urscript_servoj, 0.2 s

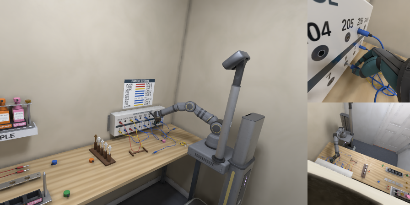R joints -12 61 15 63 109 -62 -24, 663 80 106, 53 2 -85, 4 -100 0, 2, tips 12 28 104, 14 48 104, 6 38 53. Torso joints 578. Base. Camera -495 1247 777, 70 -67 -26, -67 -74 11
servoj([-0.2032, 1.0662, 0.2681, 1.1028, 1.9007, -1.0853, -0.4255])
rq_move(247)
set_thumb([0.012, 0.028, 0.104])
set_index([0.014, 0.048, 0.104])
set_middle([0.006, 0.038, 0.053])
set_torso([0.578])
set_base([0.000, 0.000, 0.0000])

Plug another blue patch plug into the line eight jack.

servoj([-0.2035, 1.0868, 0.2692, 1.0662, 1.9025, -1.0889, -0.4430])
rq_move(255)
set_thumb([0.015, 0.039, 0.101])
set_index([0.016, 0.038, 0.100])
